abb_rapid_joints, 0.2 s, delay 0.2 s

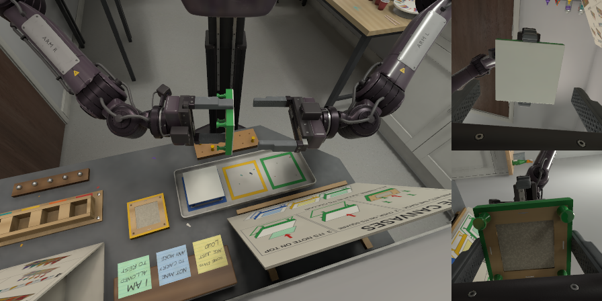R joints 58 56 -91 102 1 44 -32, 450 -10 1048, 1 100 0, 0 0 100, 98. L joints 59 63 -92 102 1 51 58, 450 65 1049, 0 -100 0, 100 0 0, 110. Torso joints 792. Base. Camera 772 -25 1415, -56 3 -83, 2 100 2
T_ROB_R: MoveAbsJ [57.6,56.3,-90.8,102.5,1.0,43.7,-32.3], vmax, fine, tool0;
T_ROB_R: g_MoveTo 98.1;
T_ROB_L: MoveAbsJ [58.8,62.9,-91.6,101.9,0.8,51.2,57.5], vmax, fine, tool0;
T_ROB_L: g_MoveTo 110.0;
Set_torso [791.7];
Set_base [0.0,0.0,0.0];

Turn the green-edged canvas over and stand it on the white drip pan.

T_ROB_R: g_MoveTo 90.0;
T_ROB_L: MoveAbsJ [57.8,58.2,-91.4,101.2,0.8,47.2,56.7], vmax, fine, tool0;
